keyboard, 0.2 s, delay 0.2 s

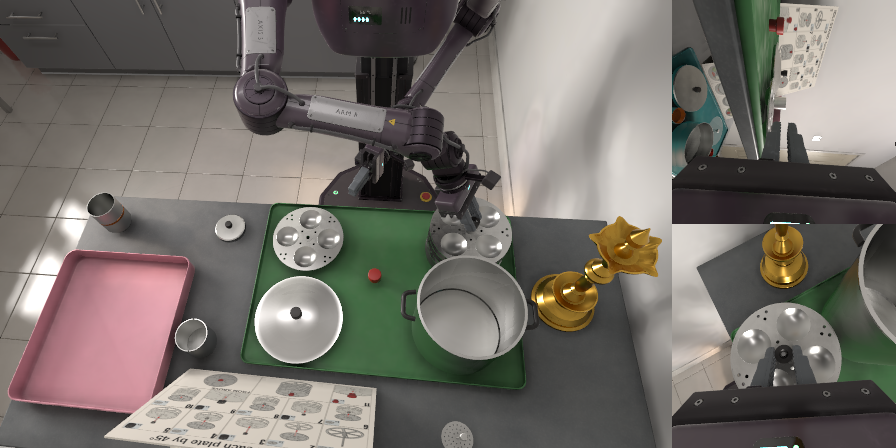R 236 844 459, 43 87 -25, -51 0 -86, 23. L -23 948 620, -53 -1 -85, 0 -100 1, 8. Base. Camera 996, -6 88 48, 100 7 0

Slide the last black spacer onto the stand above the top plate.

R> f7 z13
